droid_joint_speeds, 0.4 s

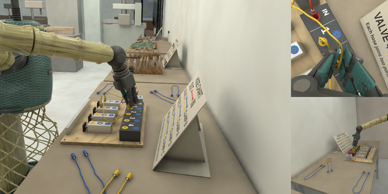R joints 138 65 38 115 -74 -54 -4, 702 -353 125, 28 26 -92, 68 -73 0, 12. Torso joints 582. Base. Camera 747 -1374 501, 1 94 -33, 100 -1 3

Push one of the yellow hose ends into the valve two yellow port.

[-0.01, 0.04, -0.01, 0.01, -0.01, 0.04, -0.02, 0.94, 0.000, 0.000, 0.000, 0.000]
